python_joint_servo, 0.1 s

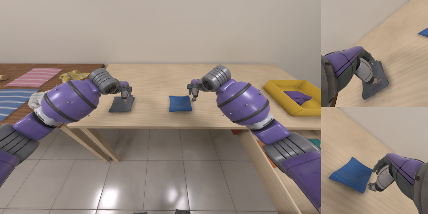R joints 71 34 -40 100 28 -79 39, 607 -171 896, 7 0 -100, 100 1 7, 40, tips 15 19 124, 21 74 125, 4 74 125, -12 75 122. L joints 78 42 -54 100 33 -73 48, 605 184 885, 7 0 -100, -100 0 -7, 40, tips 15 -19 124, 21 -74 126, 3 -74 126, -12 -75 121. Torso joints 412. Base. Head 0 48. Camera 172 1 1291, 67 0 -74, 0 -100 0
right.servo_j([1.233, 0.599, -0.692, 1.752, 0.483, -1.388, 0.678])
right.gripper.move(0.040)
right.move_thumb(0.015, 0.019, 0.124)
right.move_index(0.021, 0.074, 0.125)
right.move_middle(0.004, 0.074, 0.125)
right.move_ring(-0.012, 0.075, 0.122)
left.servo_j([1.359, 0.736, -0.934, 1.748, 0.578, -1.267, 0.831])
left.gripper.move(0.040)
left.move_thumb(0.015, -0.019, 0.124)
left.move_index(0.021, -0.074, 0.126)
left.move_middle(0.003, -0.074, 0.126)
left.move_ring(-0.012, -0.075, 0.121)
torso.move(0.412)
base.move(0.000, 0.000, 0.000)
head.move(0.002, 0.837)

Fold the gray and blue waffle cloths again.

right.servo_j([1.232, 0.600, -0.692, 1.754, 0.483, -1.388, 0.678])
right.gripper.move(0.039)
right.move_thumb(0.015, 0.020, 0.124)
right.move_middle(0.004, 0.075, 0.125)
right.move_ring(-0.012, 0.074, 0.122)
left.servo_j([1.358, 0.736, -0.935, 1.750, 0.577, -1.268, 0.832])
left.move_middle(0.004, -0.074, 0.125)
base.move(0.004, 0.015, 0.000)
